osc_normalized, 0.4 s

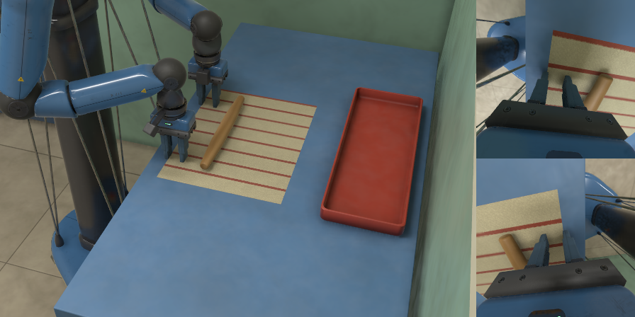R 242 -89 13, 0 0 -100, -98 -18 0, 29. L 200 146 13, 0 0 -100, 98 18 0, 30. Base. Camera 898 -1038 957, -35 68 -64, 89 46 1

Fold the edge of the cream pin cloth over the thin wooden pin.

[-0.016, 0.001, 0.019, -0.001, -0.003, 0.000, 0.55, -0.019, -0.007, 0.017, -0.002, -0.003, 0.001, 0.54, 0.000, 0.000, 0.000]
